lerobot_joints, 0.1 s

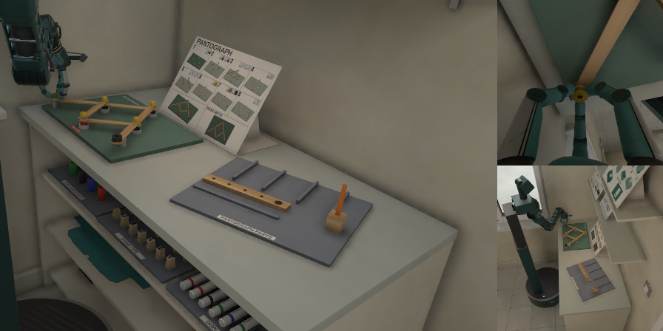R joints -42 27 83 -12 -71 -163, 471 329 840, 0 0 -100, -91 -42 0, 23, tips 0 -19 152, 16 9 153, -19 11 153. Torso joints 671. Base. Camera -629 -916 1393, 82 38 -43, 47 -88 12
{"j1.pos": -42.5, "j2.pos": 26.8, "j3.pos": 82.8, "j4.pos": -11.7, "j5.pos": -71.2, "j6.pos": -162.8, "grip.pos": 16, "thumb_x.pos": 0.0, "thumb_y.pos": -19.4, "thumb_z.pos": 152.5, "index_x.pos": 16.3, "index_y.pos": 9.4, "index_z.pos": 152.8, "middle_x.pos": -18.7, "middle_y.pos": 10.8, "middle_z.pos": 152.8, "t1.pos": 670.8, "forward.pos": 0.0, "left.pos": 0.0, "turn_left.pos": 0.0}

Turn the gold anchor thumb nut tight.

{"j1.pos": -45.5, "j2.pos": 29.1, "j3.pos": 78.7, "j4.pos": -26.3, "j5.pos": -77.2, "j6.pos": -139.1, "grip.pos": 4, "thumb_x.pos": 0.0, "thumb_y.pos": -10.6, "thumb_z.pos": 148.9, "index_x.pos": 7.9, "index_y.pos": 4.5, "index_z.pos": 148.2, "middle_x.pos": -7.1, "middle_y.pos": 3.7, "middle_z.pos": 147.3, "t1.pos": 670.7, "forward.pos": -0.1, "left.pos": 0.0, "turn_left.pos": 0.0}
